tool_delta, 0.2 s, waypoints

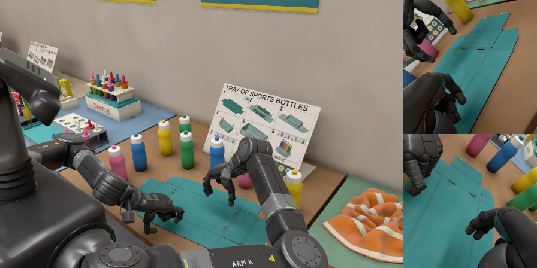R 31 625 746, -1 100 0, -76 0 65, 69, tips 15 5 125, 24 89 126, 6 89 125, -10 40 66, -21 39 60. L -133 678 676, 11 99 5, -91 12 -39, 33, tips 16 -14 110, 15 -81 110, 6 -44 74, -10 -40 66, -21 -39 60. Base. Camera 699, -2 48 88, 100 4 0

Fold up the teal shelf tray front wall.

R494514542500499493501t500500500m500500500r500500500l500500500 L500500500t500500500i500500500m500500499r500500499l500500500 B500500500
